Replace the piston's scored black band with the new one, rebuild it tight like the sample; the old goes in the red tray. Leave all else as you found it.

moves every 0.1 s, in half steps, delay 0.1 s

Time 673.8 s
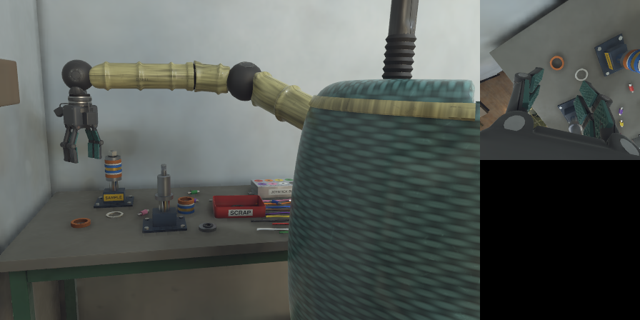C511 R386552520500600500553500585068e505495539

R496526498500500500510
R492556498
R489586496
R487600495
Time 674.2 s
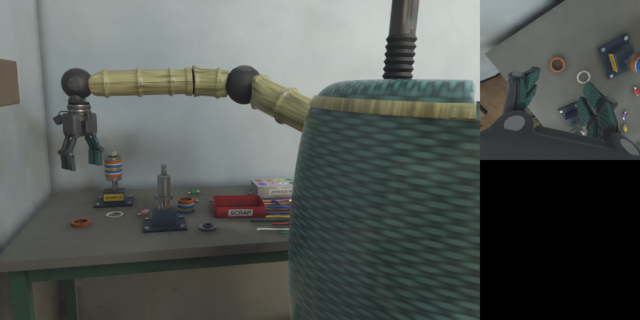C511 R384563519500600500553500585077e503500540

R488606493
R488602493
R489584494
R493558496
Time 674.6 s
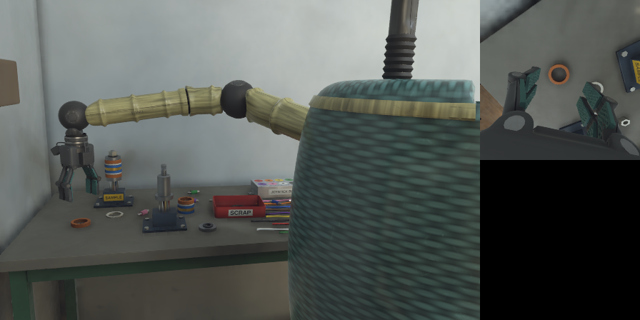C511 R381585518500600500553500585077e499510540

R496526498
hold
hold
R501500498
R501504498500502500493
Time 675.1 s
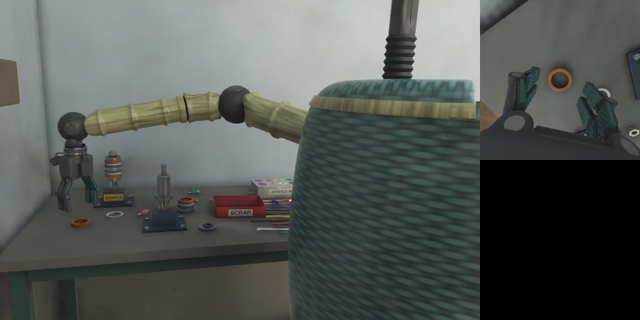C511 R381588518500600500553500585077e499512540

R500524500
R500548500
R503556499
R503548499
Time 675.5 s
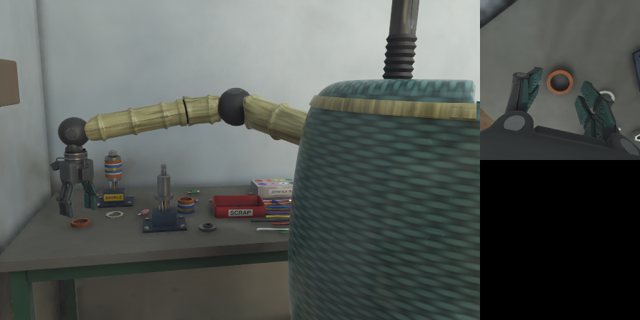C511 R381594518500600500554500584070e498515540

R503526499
R501508498
hold
hold
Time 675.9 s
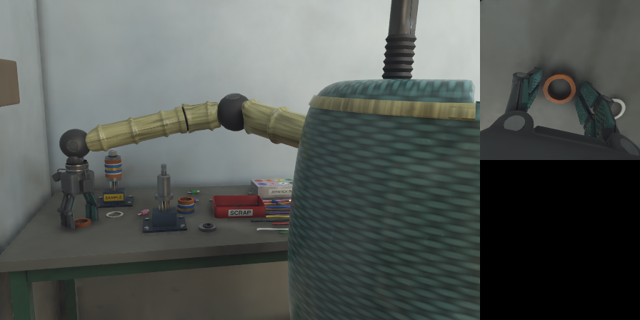C511 R382601518500600500554500584070e498518540

R500498500500500500480
hold
hold
hold
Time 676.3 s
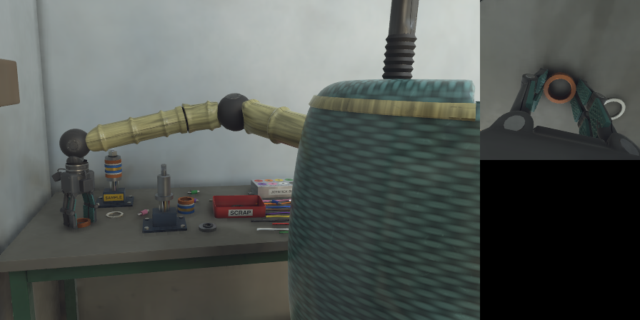C511 R382601518500600500554500584054e498518540

hold
R501500498500500500495
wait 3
R498474499
R498446499
